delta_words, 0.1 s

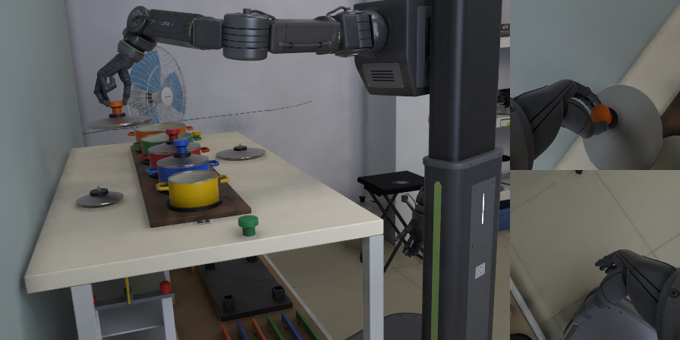R 486 735 1738, -73 64 -24, 47 73 50, 81, tips 13 -10 103, 18 89 104, 3 90 105, -11 90 102, -24 88 86. L -350 116 1270, 0 100 -1, 100 0 -1, 28, tips 14 -19 104, 21 -59 105, 6 -59 105, -9 -36 47, -18 -35 43. Base. Camera 1177, -1 24 97, 100 6 0

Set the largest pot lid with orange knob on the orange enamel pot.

R right 0 tipaway 0i500500500r500500500 L right 1 up 1 tipaway 0 close 15t502476492i498513497m500511496r500500500l500500500 B549467477
